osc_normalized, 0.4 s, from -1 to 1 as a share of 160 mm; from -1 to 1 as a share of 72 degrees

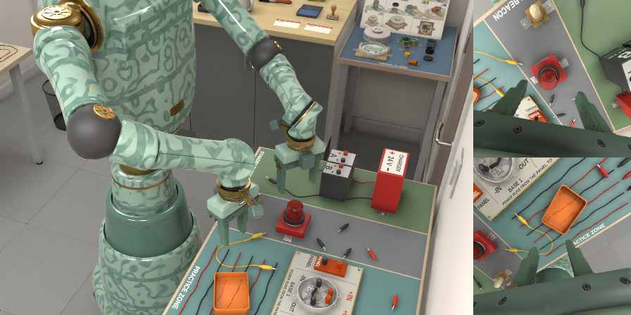R 442 -226 155, -1 0 -100, -26 -97 0, 45. L 486 16 140, 0 1 -100, 57 82 1, 79. Base. Camera 881 -988 1046, -39 69 -61, 87 49 0

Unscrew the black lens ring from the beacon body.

[0.000, -0.004, -0.160, 0.000, 0.000, 0.000, 0.19, 0.000, -0.002, -0.161, 0.000, 0.000, 0.000, -0.43, 0.000, 0.000, 0.000]
